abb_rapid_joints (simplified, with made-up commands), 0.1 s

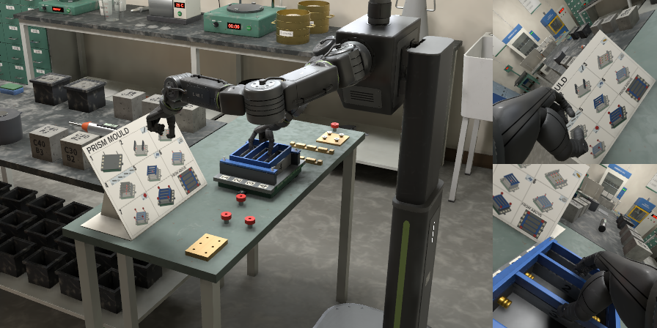R joints 66 28 -109 113 16 -68 113, 433 -1 905, 0 24 -97, 100 0 0, 48, tips 13 9 105, 20 70 106, 5 70 105, -8 36 47, -18 36 43. L joints 72 79 -76 98 83 -49 5, 533 404 1080, 0 -1 -100, -97 26 0, 11, tips 14 -23 91, 14 -56 92, 6 -37 62, -8 -34 56, -18 -33 50. Torso joints 841. Base. Camera -555 1891 1815, 44 -80 -41, -88 -48 -1
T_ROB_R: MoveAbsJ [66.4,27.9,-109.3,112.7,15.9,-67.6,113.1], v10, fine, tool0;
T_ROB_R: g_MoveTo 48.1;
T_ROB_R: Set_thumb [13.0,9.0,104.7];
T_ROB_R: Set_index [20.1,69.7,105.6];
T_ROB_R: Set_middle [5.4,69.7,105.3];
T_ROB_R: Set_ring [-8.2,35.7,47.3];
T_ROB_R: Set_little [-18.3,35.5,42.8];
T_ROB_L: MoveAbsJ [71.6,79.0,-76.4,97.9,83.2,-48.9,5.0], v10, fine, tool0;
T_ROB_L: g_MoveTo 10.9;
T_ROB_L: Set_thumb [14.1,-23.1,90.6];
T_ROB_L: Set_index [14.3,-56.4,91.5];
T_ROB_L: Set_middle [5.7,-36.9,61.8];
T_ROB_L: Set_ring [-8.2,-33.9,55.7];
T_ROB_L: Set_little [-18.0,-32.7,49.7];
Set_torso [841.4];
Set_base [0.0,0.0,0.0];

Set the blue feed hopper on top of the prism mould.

T_ROB_R: MoveAbsJ [66.3,27.7,-108.9,112.2,16.4,-67.4,113.2], v20, fine, tool0;
T_ROB_R: g_MoveTo 33.4;
T_ROB_R: Set_thumb [16.4,39.9,96.8];
T_ROB_R: Set_index [18.8,53.6,103.4];
T_ROB_R: Set_middle [4.9,53.6,101.3];
T_ROB_R: Set_ring [-8.3,35.9,47.2];
T_ROB_R: Set_little [-18.1,35.6,42.8];
T_ROB_L: MoveAbsJ [71.5,79.0,-76.4,97.9,83.2,-48.8,5.0], v10, fine, tool0;
T_ROB_L: g_MoveTo 11.2;
T_ROB_L: Set_thumb [14.2,-23.2,90.6];
T_ROB_L: Set_index [14.3,-56.6,91.6];
T_ROB_L: Set_middle [5.7,-37.0,61.9];
T_ROB_L: Set_ring [-8.2,-34.0,55.3];
T_ROB_L: Set_little [-17.8,-32.7,49.8];
Set_base [-0.1,0.0,0.0];
